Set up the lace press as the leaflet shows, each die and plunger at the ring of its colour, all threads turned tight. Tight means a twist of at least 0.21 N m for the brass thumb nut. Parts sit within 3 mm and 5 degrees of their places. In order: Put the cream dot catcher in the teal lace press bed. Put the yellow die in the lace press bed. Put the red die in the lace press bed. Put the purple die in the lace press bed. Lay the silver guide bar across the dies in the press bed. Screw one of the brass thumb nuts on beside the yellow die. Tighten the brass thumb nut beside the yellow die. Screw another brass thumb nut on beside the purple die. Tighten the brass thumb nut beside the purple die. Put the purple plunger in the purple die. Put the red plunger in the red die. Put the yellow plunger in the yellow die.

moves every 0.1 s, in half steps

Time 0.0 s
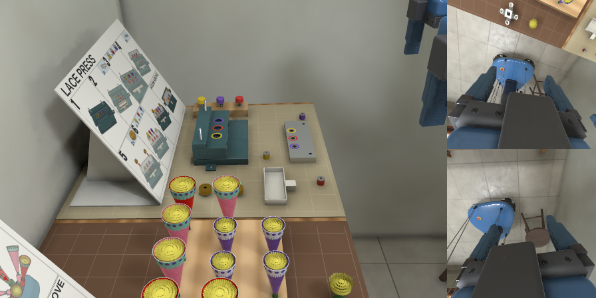C533 R599583445500600500490500600094e664548405 L564566345500600500490500600094e634532314

hold
B501500500
B503498499
B507496497
L498500501 B511495496
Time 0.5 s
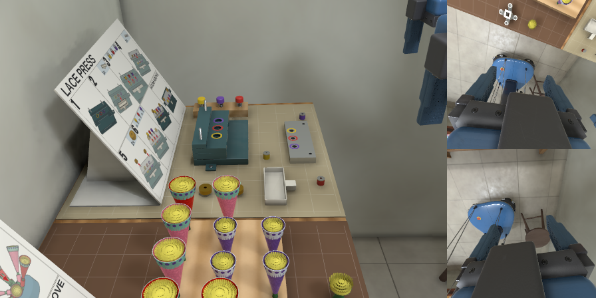C533 R598583446500600500491500600094e663548406 L563566346499600500491500600094e632532315

R497502502 B514494495
B517492494
B520490493
B523489492
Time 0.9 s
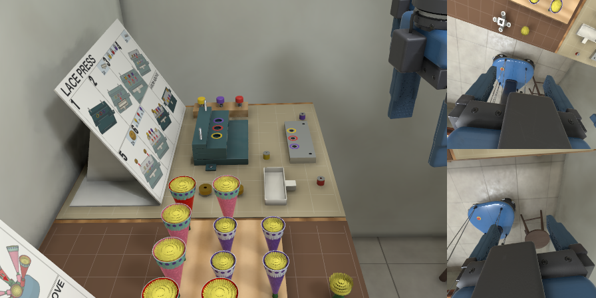C533 R592583450500600500492500600094e656548409 L555566351500600500492500600094e624532319

B525488490
B528487489
B530486489
B532485489
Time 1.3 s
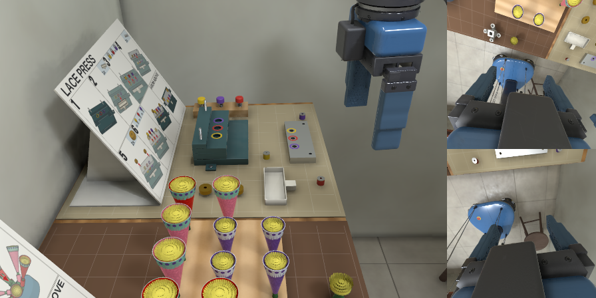C533 R582583458500600500496500600094e645548415 L542566360500600500496500600094e610532326

B534484488
B535483487
B536482487
B537482487
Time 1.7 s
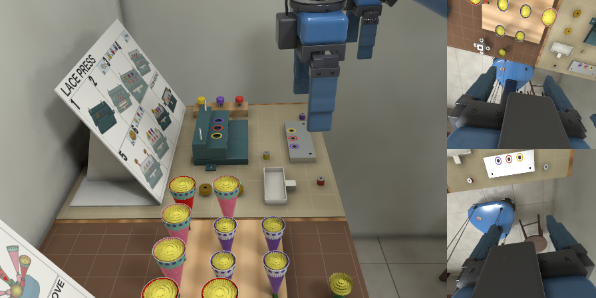C533 R570583469500600500499500600094e632548423 L527566372500600500499500600094e593532336

B537482486
B537482486
B537483487
B537483487
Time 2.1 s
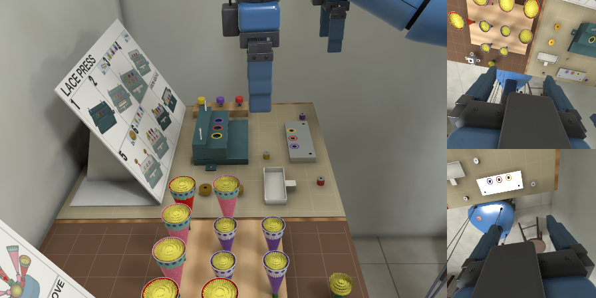C533 R558583481500600500504500600094e618548432 L510566386500600500504500600094e575532346

B535483487
B534483487
B533484487
B531485488
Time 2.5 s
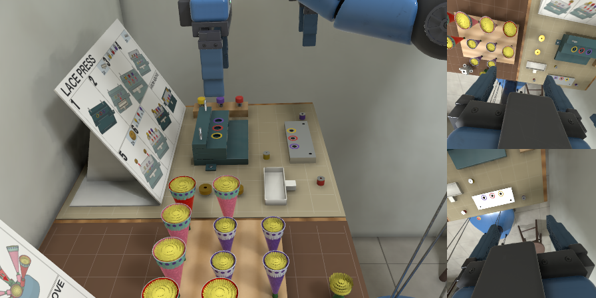C533 R549583491500600500507500600094e605548442 L498566398500600500507500600094e559532357

B529486490
B527487491
B524489491
B521490492
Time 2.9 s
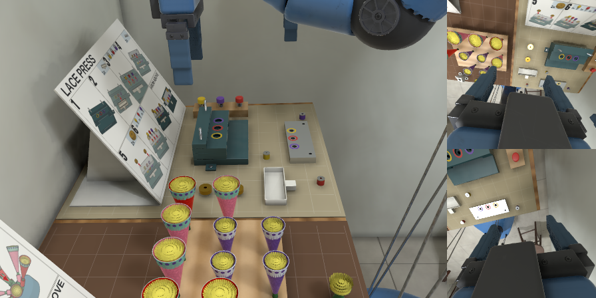C533 R539583501500600500511500599094e595548449 L485566411500600500511500599094e547532366

B519491493
B516493494
B512494496
B509496497
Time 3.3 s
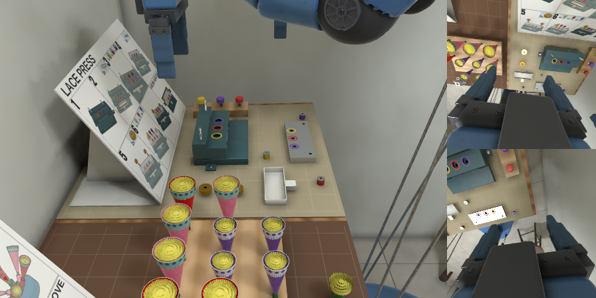C533 R535583507500600500513500599094e590548454 L479566417500600500513500599094e540532372

B506497498
hold
hold
hold
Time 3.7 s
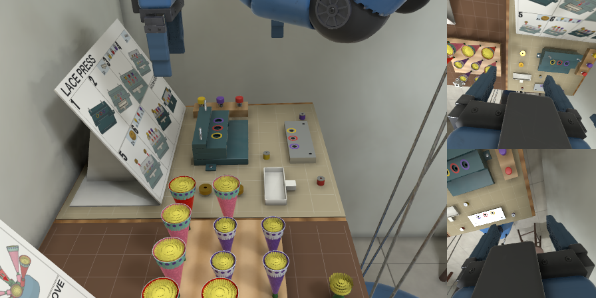C533 R534583508500600500513500599094e588548455 L477566418500600500513500599094e539532373

R501504499 L501504499
R500518500e500518500 L500518500e500518500
R499534501e500536500 L499534501e500536500
R499540501e499544501 L499542501e500542500
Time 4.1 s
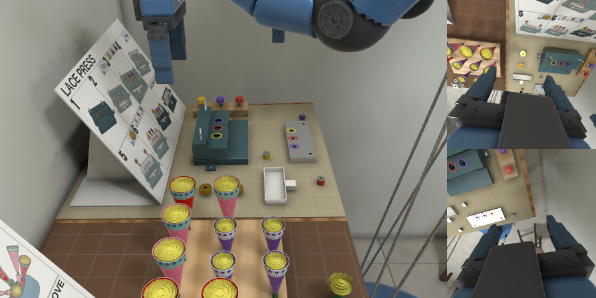C533 R534588508500600500513500599094e589552454 L478570418500600500513500599094e539536373

R499536501e499540501 L500536500e499540501
R500526500e500530500 L501524499e500528500
hold
L500500500
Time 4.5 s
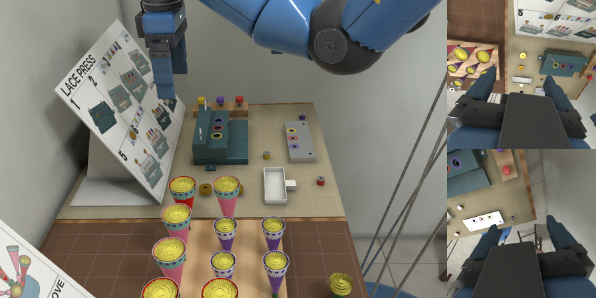C533 R534593508500600500513500599094e588558455 L478576418500600500513500599094e539542373

hold
hold
R500504489 L499500496
R501510475 L496500490
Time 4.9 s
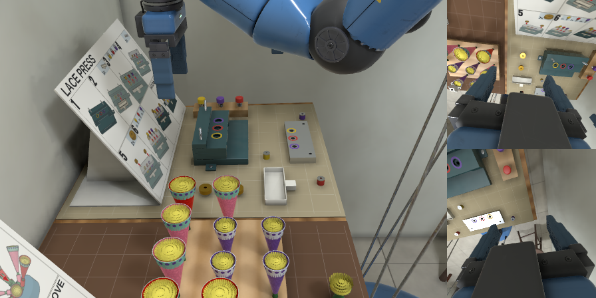C533 R534593507500600500513500599094e589558454 L477576418500600500513500599094e539542373

R500514459 L494500481
R501518445500498500496 L491500473
R501524428 L486502464
R500530415500498500484 L482502457
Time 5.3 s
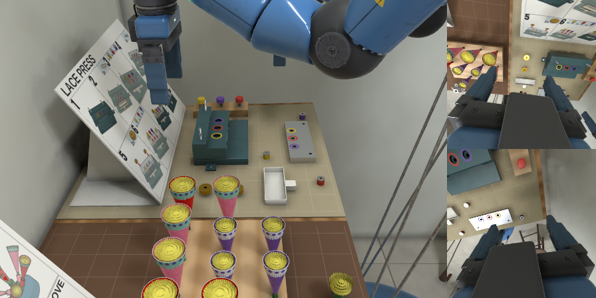C533 R534598495500600500512500599094e595559448 L475576412500600500513500599094e538542370

R499534408 L479502448
R499536405499498501485 L477502443
R499536405 L474502440
R499536405499498501488 L473502438
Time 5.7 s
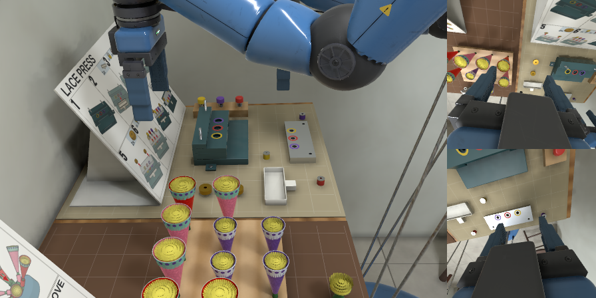C533 R533606474500600500511500599066e606558443 L470577400500600501513500599094e537544365

R499536405 L473502435
R499538402499498501490 L471502434
R498538404 L471502434
R499538405 L471502434
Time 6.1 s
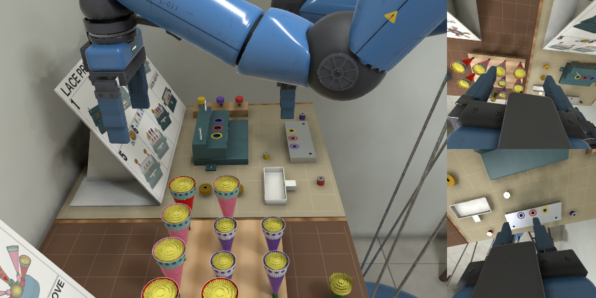C533 R533614453500600501509499600044e613557447 L463577385500600501513500599094e534544359

R499538405497498500500 L474502437
R498540407 L477500443
R498540412 L478500450
R499540422499498501500 L480502455
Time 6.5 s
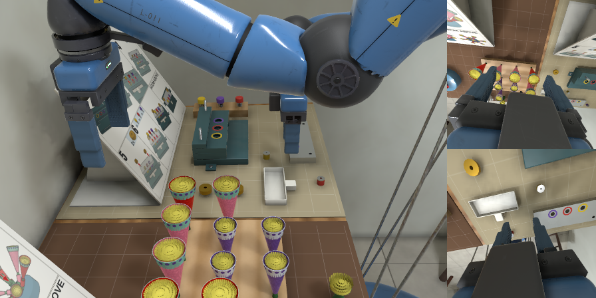C533 R533623433500600501509499600044e610557452 L458578372500600500513500599094e532543354

R498536436 L484502463
R498530450 L488500470
R498524466 L492500480
R498516480 L495500488
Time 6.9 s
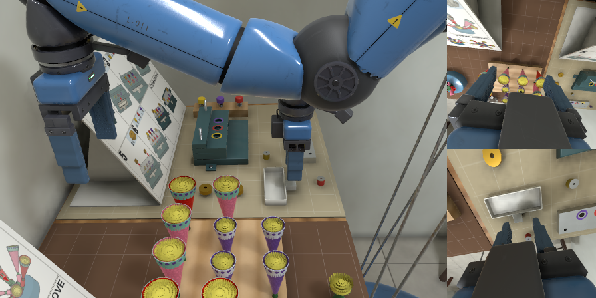C533 R533629422500600501508499600044e605558453 L455578366500600500513500599094e530542351

R500508492
L500498500
hold
hold
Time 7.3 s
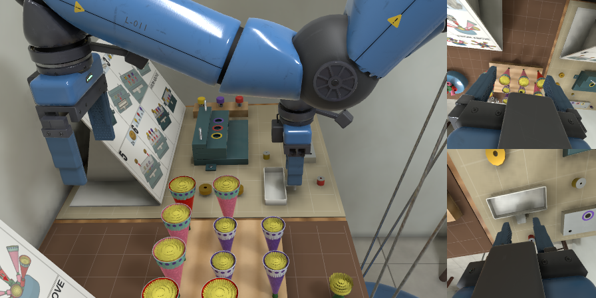C533 R533631420500600500508500600044e605558452 L454578365500600500513500599094e530542351

R497514500499498499495
R497530500499498499490
R497534500
R499528499
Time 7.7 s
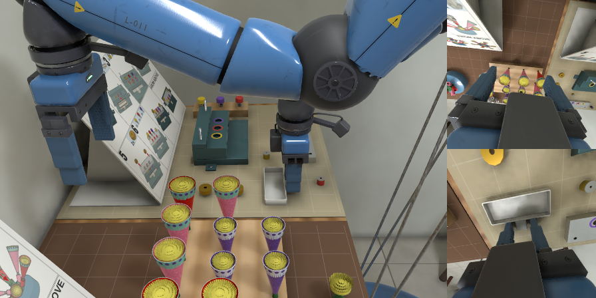C533 R532637420500600499507501600034e603558452 L454578365500600500513500599094e530542351

R500516500
hold
R500500500
R500500500501500501466
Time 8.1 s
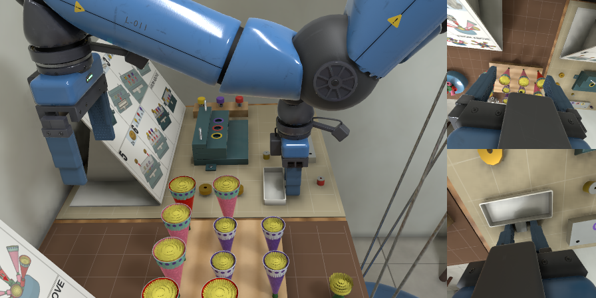C533 R532639420500600500507500600027e603558451 L454578365500600500513500599094e530542351

hold
hold
hold
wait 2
R500490500
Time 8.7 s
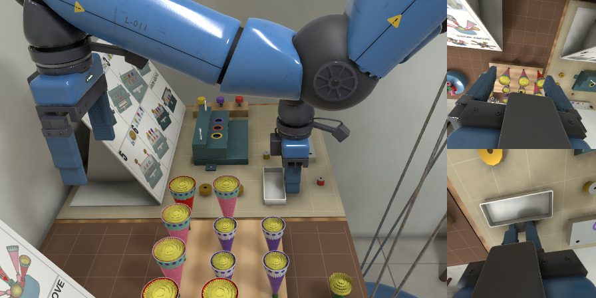C533 R532639420500600500507500600019e603558451 L454578365500600500513500599094e530542351

R501482501
R502474511
R501466524
R499460537500502500500
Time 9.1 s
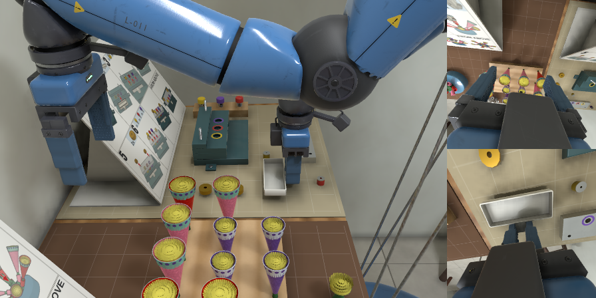C533 R532633423500600500507500600019e605558452 L454578365500600500513500599094e530542351

R500460550
R500464565501502499500
R500470579501502499500
R497482588500504500500
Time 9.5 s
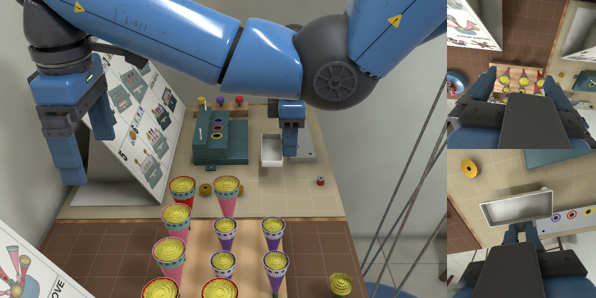C533 R532625437500600499509501600019e610557451 L454578365500600500513500599094e530542351

R494492590
R491502585503502500500
R490510577503502500500
R488514566503502500500
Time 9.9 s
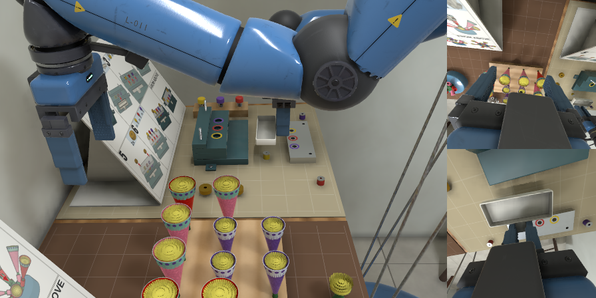C533 R531625456500600499511501599019e609557446 L454578365500600500513500599094e530542351

R488516552503502500500
R490516534
R492512521
R495506510
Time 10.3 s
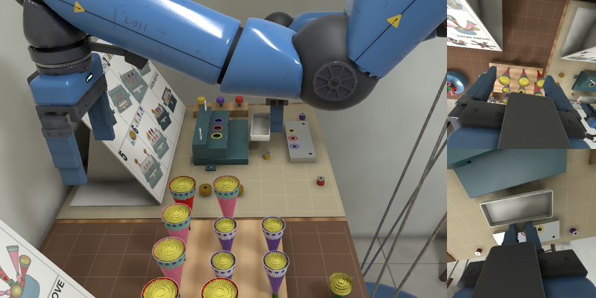C533 R528628464500600500511500599019e605558446 L454578365500600500513500599094e530542351

hold
R500500500
hold
R497502500
R486506499
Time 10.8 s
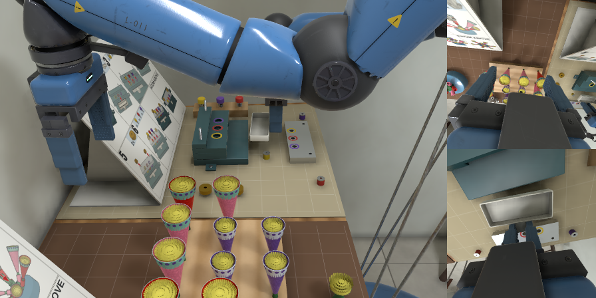C533 R528629464500600500511500599019e605558446 L454578365500600500513500599094e530542351

R472512499500502500500
R459518500
R455522501
R462516503
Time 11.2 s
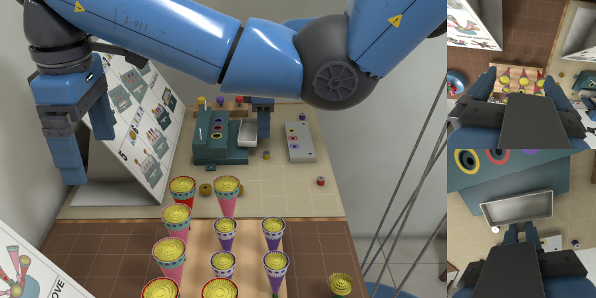C533 R520633465500600500512500599019e596559448 L454578365500600500513500599094e530542351

R473510500
R480506499
R484502501
R490502498500496500500
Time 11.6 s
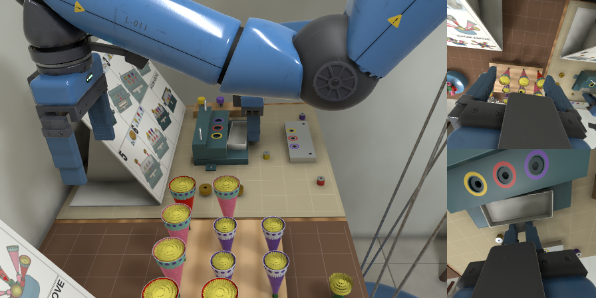C533 R515634465500600500512500599019e591559449 L454578365500600500513500599094e530542351

R493502498500494500500
R494502500500492500500
R493502504500490500500
hold
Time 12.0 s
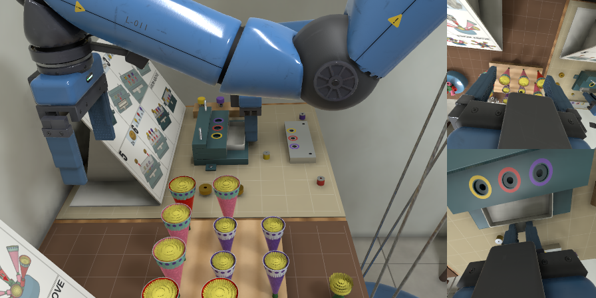C533 R513634465500600500506500600019e590558449 L454578365500600500513500599094e530542351

hold
R500502500500498500500
hold
hold
R492502500
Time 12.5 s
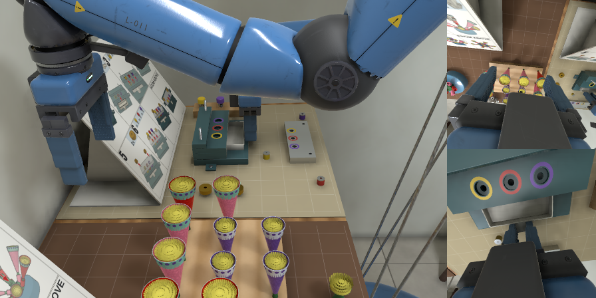C533 R513634465500600500505500600019e590558449 L454578365500600500513500599094e530542351

R480502502
R470502503
R467502503
R469502502
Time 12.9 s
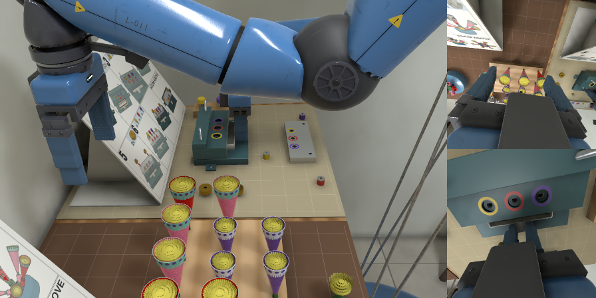C533 R507634466500600500505500600019e584558450 L454578365500600500513500599094e530542351

R473502500
R482502501 L500500500
R487502501
R494502500
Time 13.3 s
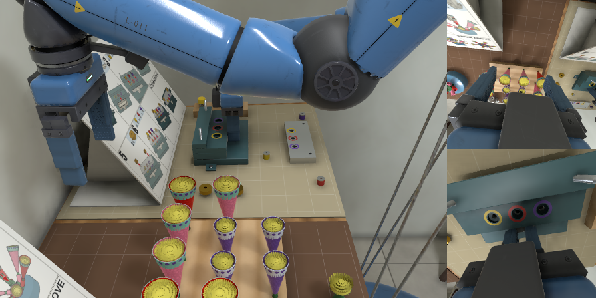C533 R503634466500600500505500600019e580557451 L454578365500600500513500599094e530542351

hold
hold
R497502500500500500515
hold
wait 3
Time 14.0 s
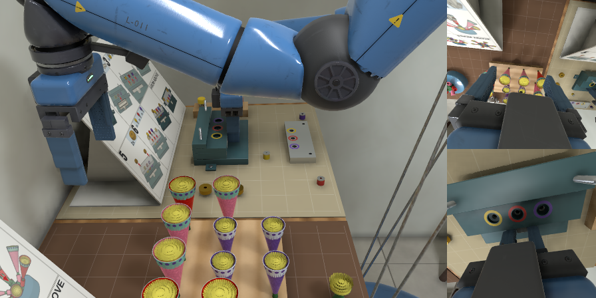C533 R503634466500600500505500600032e579557451 L454578365500600500513500599094e530542351

R499500501
R499494501
R500484500
R506472495
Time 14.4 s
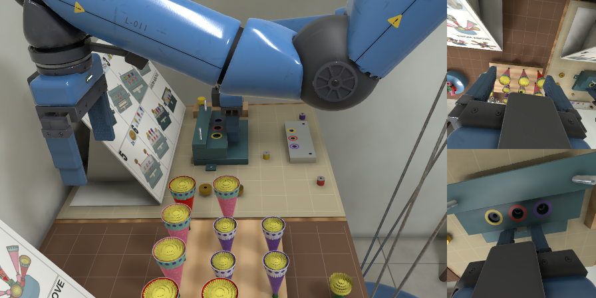C533 R503633466500600500505500600034e580557451 L454578365500600500513500599094e530542351

R516462485
R531462474499500499504
R541466465
R548482458
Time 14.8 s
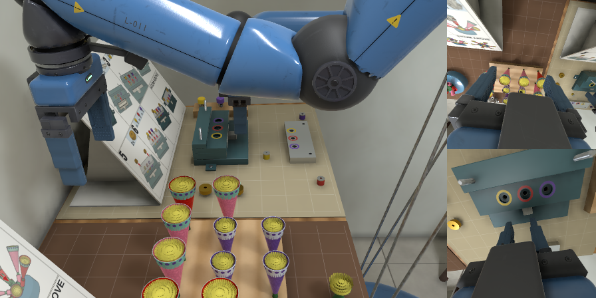C533 R509625461500600500505500600034e588558449 L454578365500600500513500599094e530542351

R553500454
R550516457
R541526465
R529528476
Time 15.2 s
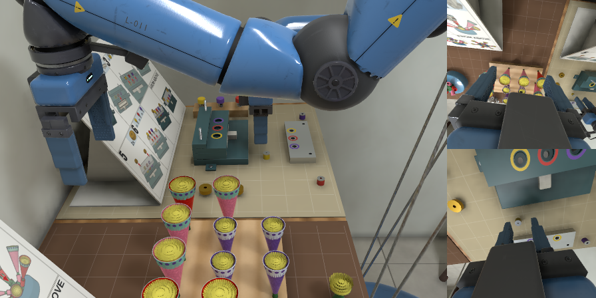C533 R519627451500600500505500600038e598559448 L454578365500600500513500599094e530542351

R516526485
R507518493
hold
hold
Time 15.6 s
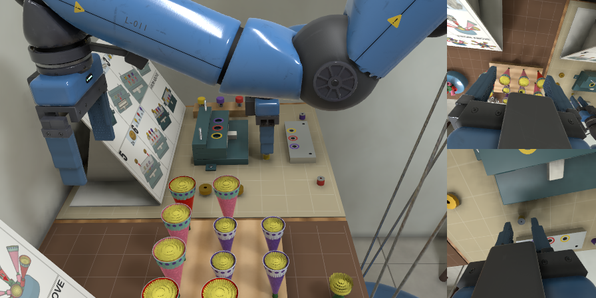C533 R521631449500600500505500600038e600558448 L454578365500600500513500599094e530542351

R500500500
hold
R500506500500500500495
R499516499
R499524499500500500490
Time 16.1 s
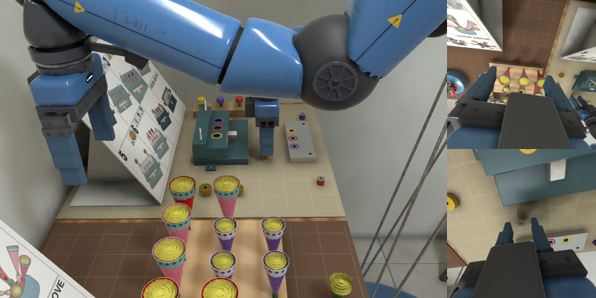C533 R521633449500600500505500600038e599559448 L454578365500600500513500599094e530542351

R500526500
R500520500
hold
R500500500
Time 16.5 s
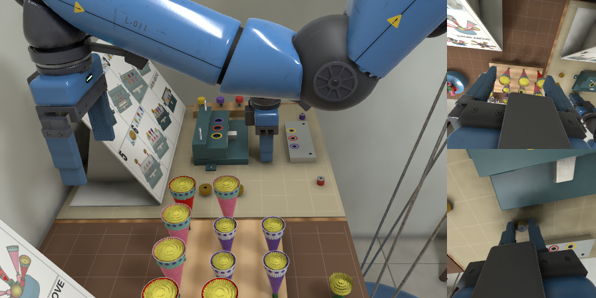C533 R521637449500600500505500600028e598559448 L454578365500600500513500599094e530542351

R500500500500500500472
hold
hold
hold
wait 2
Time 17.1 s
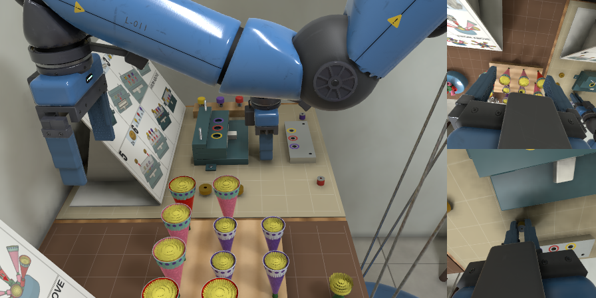C533 R521638449500600500505500600015e598559448 L454578365500600500513500599094e530542351

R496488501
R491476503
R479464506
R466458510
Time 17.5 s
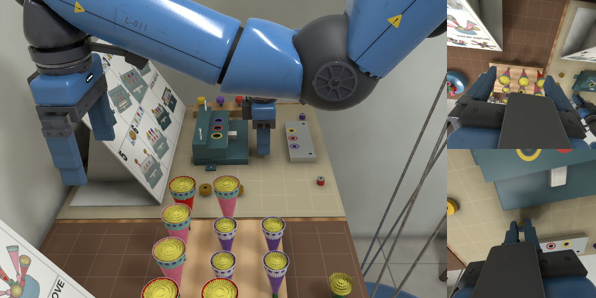C533 R519633450500600500505500600015e597559448 L454578365500600500513500599094e530542351

R449454515
R436452519
R429464520
R429482520
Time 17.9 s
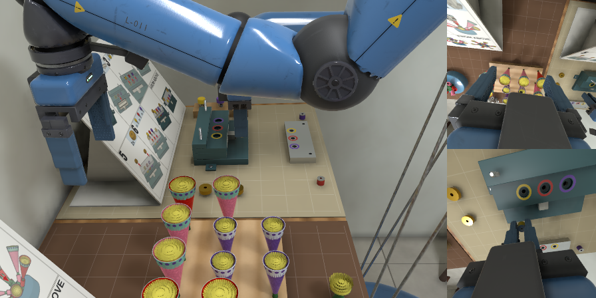C533 R505623454500600499505501600015e585558449 L454578365500600500513500599094e530542351

R439494516501500501500
R451502512
R468508510
R483510505
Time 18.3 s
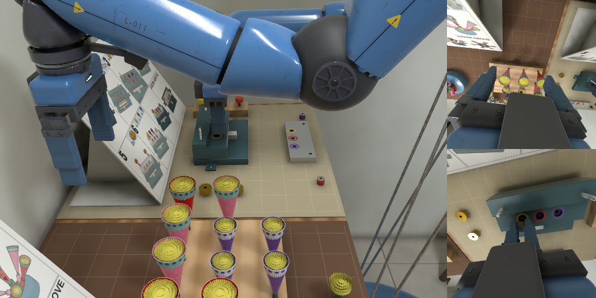C533 R494624457500600500505500600015e573556450 L454578365500600500513500599094e530542351

R493508501
hold
hold
hold
R500502503
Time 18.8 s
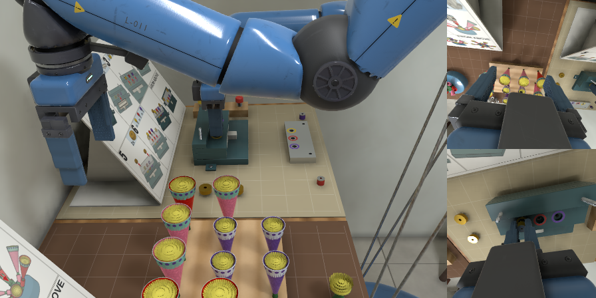C533 R493625457500600500505500600015e572556450 L454578365500600500513500599094e530542351

R498504504
R497506503
R499506501
R500504500
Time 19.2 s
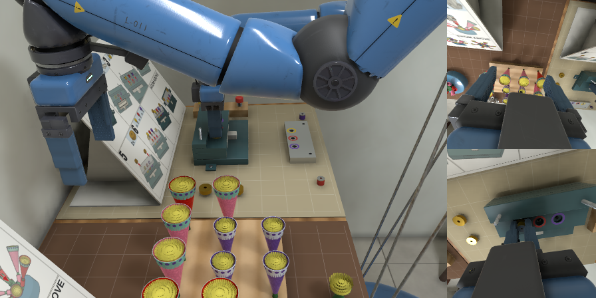C533 R493626458500600500505500600015e572556450 L454578365500600500513500599094e530542351

hold
hold
R500500500
R500496500
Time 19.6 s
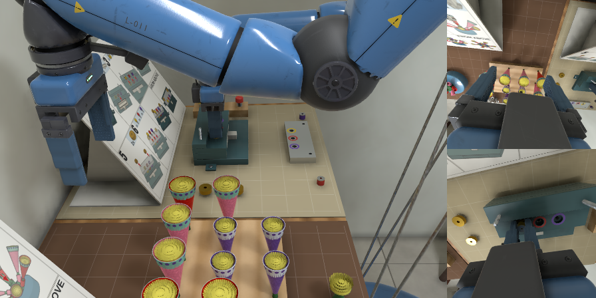C533 R493626458500600500505500600015e572556450 L454578365500600500513500599094e530542351

R501498499
R501502499
hold
hold
